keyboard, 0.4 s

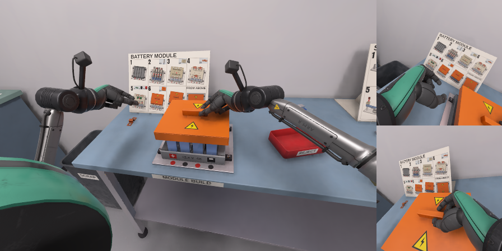R 28 296 474, -78 61 15, 21 2 98, 11, tips 15 29 125, 15 66 126, 6 44 74, -10 40 66, -21 39 60. L -212 248 496, 70 59 41, 51 0 -86, 15, tips 15 -25 125, 15 -67 125, 6 -44 74, -10 -40 66, -22 -39 59. Base. Head 35 30. Camera 446, -5 60 80, 100 8 0

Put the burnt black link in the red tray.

R> f3 x6 thumb -1 0 0 index 0 -6 0
